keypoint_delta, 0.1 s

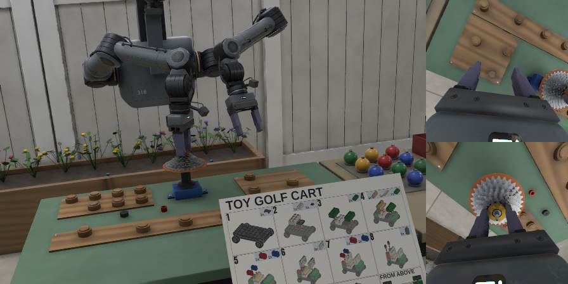R -122 429 1410, 0 100 0, -35 0 -94, 38. L 97 398 1491, 22 88 -43, -89 0 -46, 68. Base. Camera 581, -2 28 96, 100 6 0

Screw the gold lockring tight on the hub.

R500500500515500479485500521 L500500500 B500500500
